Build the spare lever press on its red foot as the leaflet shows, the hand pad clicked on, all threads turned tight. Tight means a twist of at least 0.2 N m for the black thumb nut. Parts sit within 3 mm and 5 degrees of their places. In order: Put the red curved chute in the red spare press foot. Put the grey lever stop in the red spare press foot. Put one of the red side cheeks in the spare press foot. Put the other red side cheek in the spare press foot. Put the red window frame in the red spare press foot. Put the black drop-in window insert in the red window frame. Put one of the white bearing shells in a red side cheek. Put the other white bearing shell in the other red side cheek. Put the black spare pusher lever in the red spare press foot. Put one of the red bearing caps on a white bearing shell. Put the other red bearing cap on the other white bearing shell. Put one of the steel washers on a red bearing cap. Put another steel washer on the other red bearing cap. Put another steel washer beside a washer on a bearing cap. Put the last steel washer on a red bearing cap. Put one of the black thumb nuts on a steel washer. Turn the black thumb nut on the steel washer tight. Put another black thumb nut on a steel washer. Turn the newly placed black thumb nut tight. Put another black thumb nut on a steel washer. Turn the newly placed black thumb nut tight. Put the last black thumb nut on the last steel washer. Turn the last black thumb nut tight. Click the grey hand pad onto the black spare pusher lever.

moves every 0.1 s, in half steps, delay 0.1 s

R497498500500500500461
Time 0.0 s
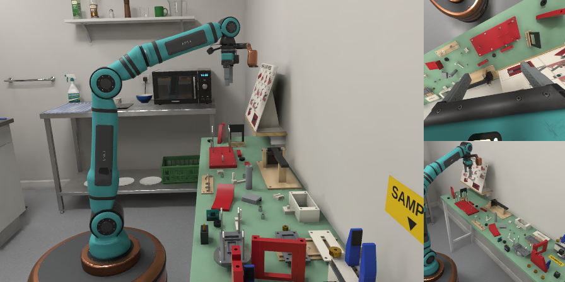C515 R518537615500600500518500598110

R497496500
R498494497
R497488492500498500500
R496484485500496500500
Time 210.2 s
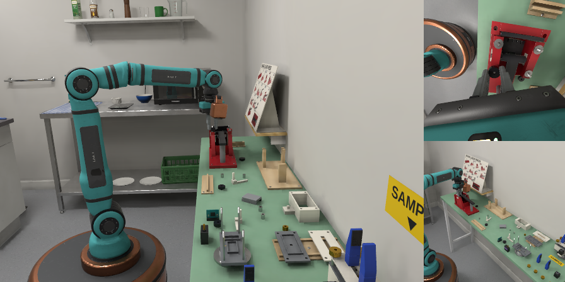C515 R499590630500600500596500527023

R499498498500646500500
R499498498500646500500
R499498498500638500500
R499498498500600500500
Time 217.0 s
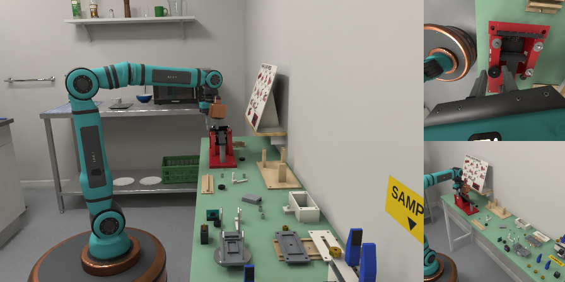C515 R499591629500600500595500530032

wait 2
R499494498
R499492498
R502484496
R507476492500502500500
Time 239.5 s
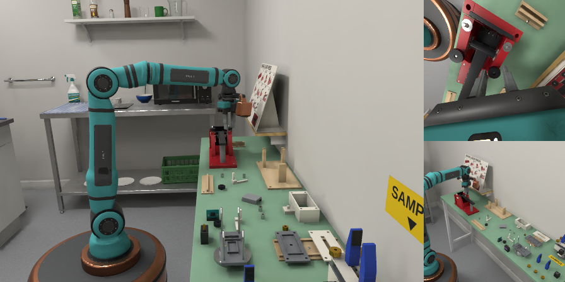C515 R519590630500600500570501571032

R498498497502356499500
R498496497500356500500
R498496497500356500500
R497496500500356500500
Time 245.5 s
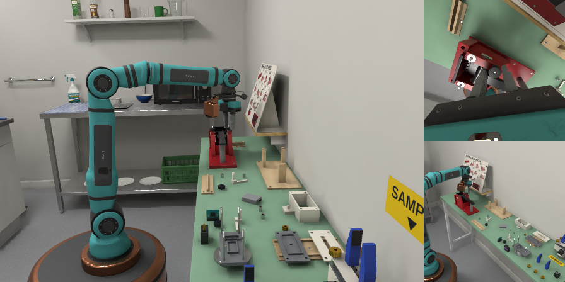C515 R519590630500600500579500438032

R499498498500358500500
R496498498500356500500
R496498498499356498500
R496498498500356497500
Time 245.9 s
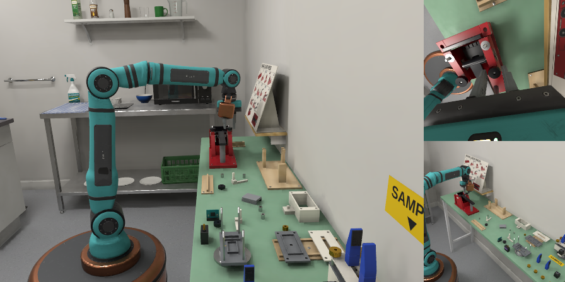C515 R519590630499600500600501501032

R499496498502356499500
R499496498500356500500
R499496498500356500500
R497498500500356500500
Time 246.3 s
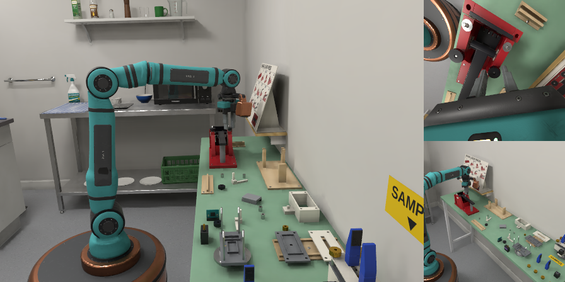C515 R519590630500600500570500571032

R496496498500356500500
R498498497502356499500
R498498497502356499500
R498498497502356499500
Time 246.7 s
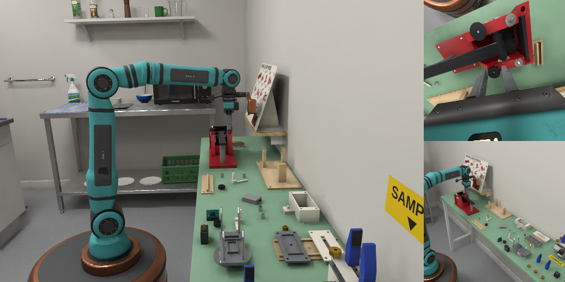C515 R519590630500600500499500600032

R499496498500356500500
R497496500500356500500
R499496498500354500500
R497498500500354500500
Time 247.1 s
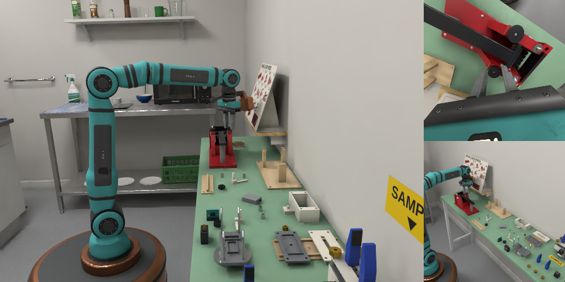C515 R519590630500600500429500570032

R499498498500356500500
R499498498500356500500
R499496498500356500500
R498496497500356500500
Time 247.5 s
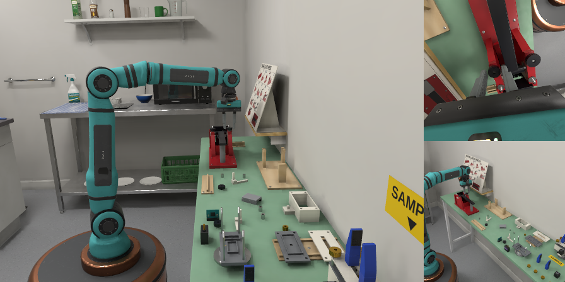C515 R519590630500600500401500489032

R496496498500356500500
R496498498498356501500
R499498498498356501500
R499498498498362501500
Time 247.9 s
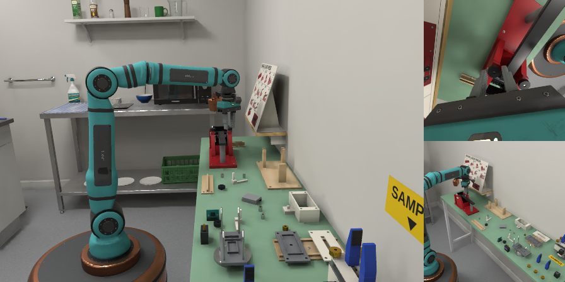C515 R519590630500600500430500428032

R499496498500400500500
R497496500500442500500
hold
hold
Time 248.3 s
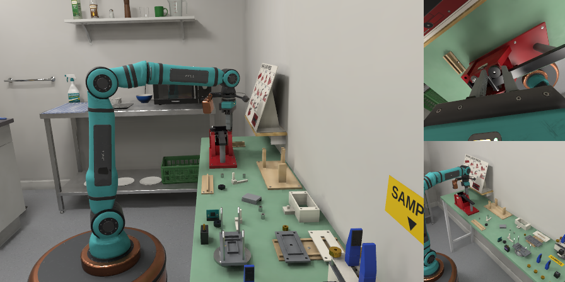C515 R519590630500600500477500403032

R499498498
hold
R498498497500508500468
R498498497500544500500
R496498498500586500500
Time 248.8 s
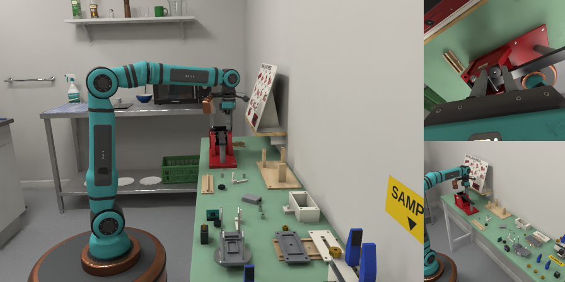C515 R519590630500600500475500403025

R497498500500620500500
R497498500500636500500
R497498500502642499500
R497498500502644499500
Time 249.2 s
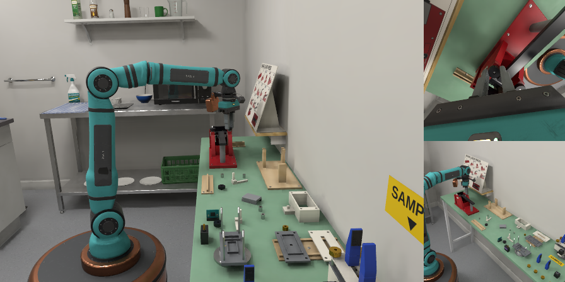C515 R519590630500600499431500428025

R497498500502644499500
R497498500502644499500
R497498500502644499500
R497498500502644499500
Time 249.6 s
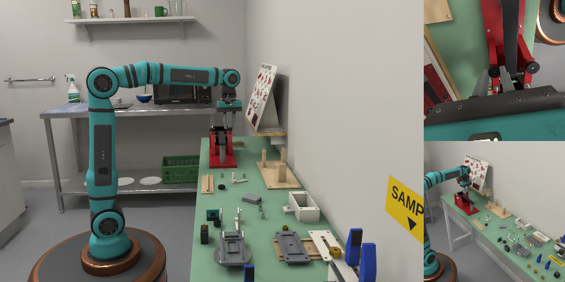C515 R519590630499600500400499508025

R497498500502644499500
R497498500502644499500
R497498500499644498500
R497498500500644500500
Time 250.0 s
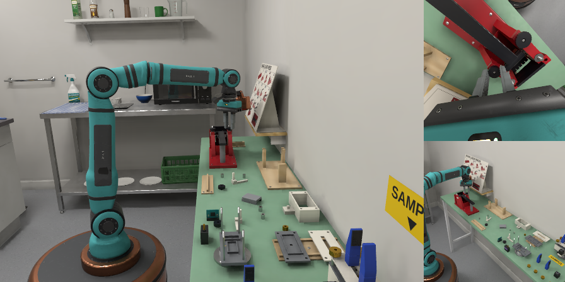C515 R519590630500600500435499576025

R497498500500644500500
R497498500500644500500
R497498500500644500500
R497498500500644500500
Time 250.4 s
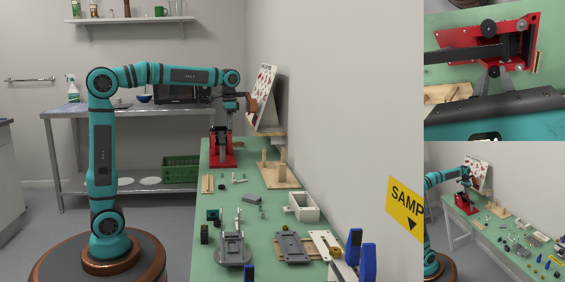C515 R519590630500600500507500600025

R497498500500644500500
R497498500500644500500
R497498500500644500500
R497498500500646500500
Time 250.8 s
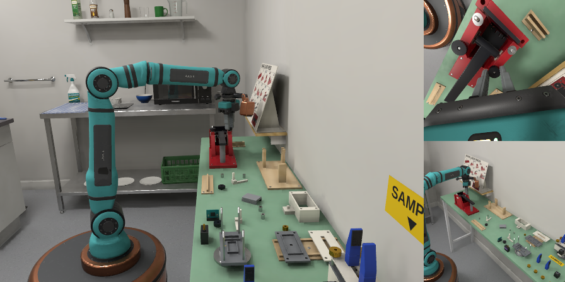C515 R519590630500600500569500572025

R497498500500646500500
R497498500500644500500
R497498500500644500500
R497498500500644500500
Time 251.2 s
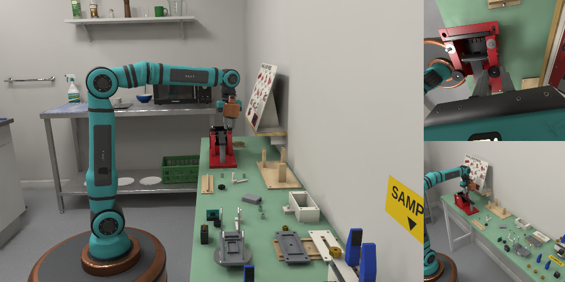C515 R519590630500600500600500492025

R497498500500644500500
R497498500500638500500
R497498500500600500500
R497498500500558500500
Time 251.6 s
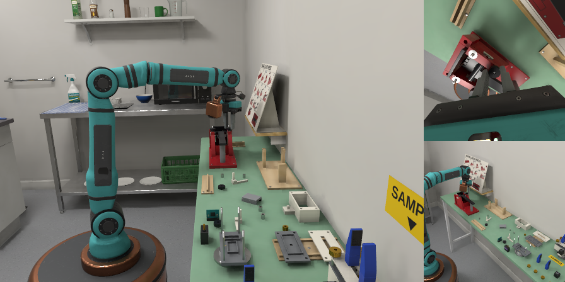C515 R519590630500600500573500431025

hold
hold
hold
hold
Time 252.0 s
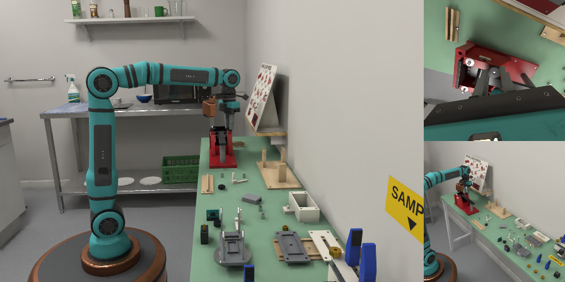C515 R519590630500600500553500415025

R497498500500456500510
R497498500500412500507
R499496498500376500500
R499496498500362500500
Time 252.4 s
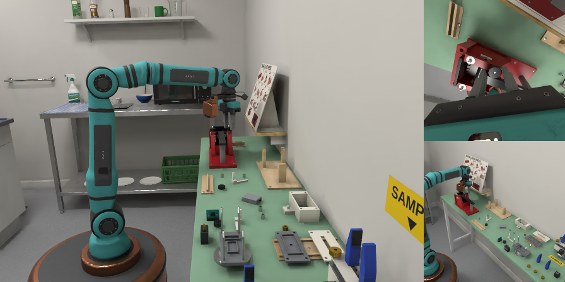C515 R519590630500600500567500425032

R498496497500358500500
R498498497500356500500
R496498498500356500500
R497496500500356500500
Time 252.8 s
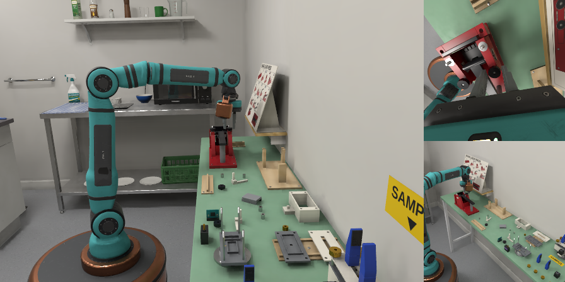C515 R519590630500600500600500492032

R497496500500356500500
R499496498502356499500
R499498498502356499500
R498498497502356499500
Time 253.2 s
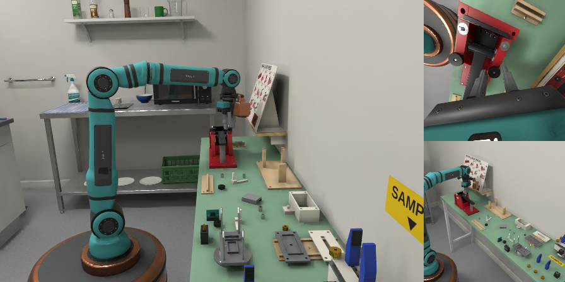C515 R519590630499600500576501564032

R496498498500356500500
R496496498500356500500
R497496500500356500500
R499496498502356499500
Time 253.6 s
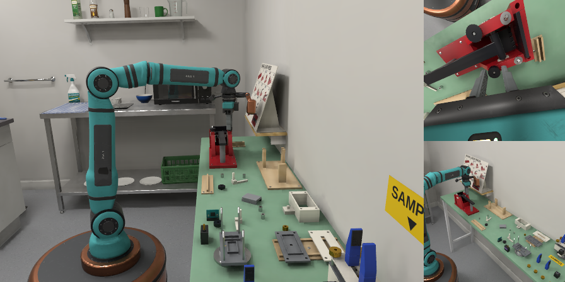C515 R519590630499600500499500600032

R499498498502356499500
R498498497500356500500
R498498497500356500500
R499496498500356500500
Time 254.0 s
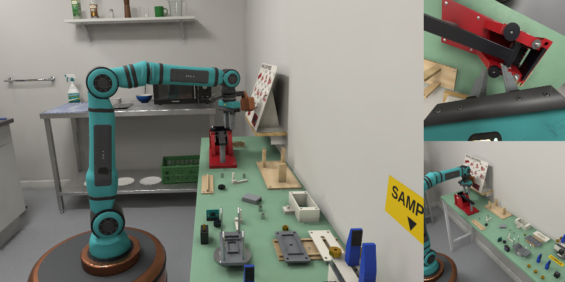C515 R519590630500600500436500577032

R499496498500356500500
R499496498500356500500
R497498500500356500500
R497498500500362500500
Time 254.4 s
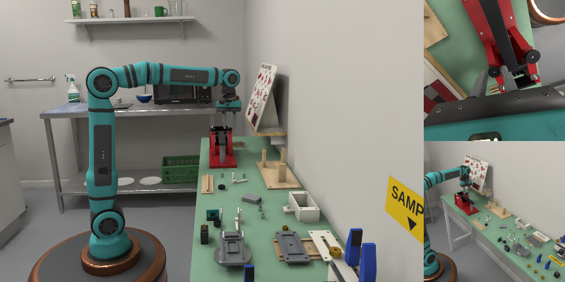C515 R519590630500600500400500509032

R497498500500398500500
hold
hold
hold
